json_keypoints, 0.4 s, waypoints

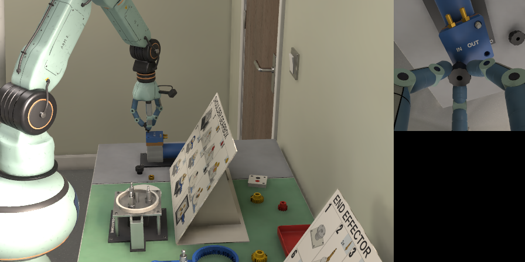R 388 237 129, 0 0 -100, -95 -32 0, 21, tips 0 -18 147, 17 9 146, -16 10 146. Base. Camera -162 -1460 878, 36 84 -40, 92 -39 0
{"arm": {"points": [387.9, 237.5, 248.9, 407.6, 244.0, 129.0, 368.8, 230.8, 128.9], "thumb": [0.0, -18.1, 146.8], "index": [16.5, 8.6, 146.5], "middle": [-16.0, 9.9, 145.9]}, "base": [0.0, 0.0, 0.000]}

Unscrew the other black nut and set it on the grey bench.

{"arm": {"points": [346.3, 236.4, 261.9, 369.1, 241.2, 143.5, 343.3, 244.9, 141.5], "thumb": [0.0, -7.5, 142.3], "index": [4.1, 0.7, 139.6], "middle": [-4.8, 2.7, 139.9]}, "base": [-0.1, 0.2, 0.000]}
